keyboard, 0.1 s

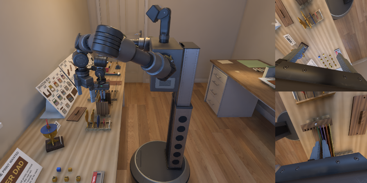R -264 657 1144, 0 100 0, -100 0 -3, 10. L -275 454 796, 0 100 0, 76 0 -66, 110. Base. Camera 793, 0 47 88, 100 -1 0

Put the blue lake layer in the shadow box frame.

R> a3 r11 w7 z6
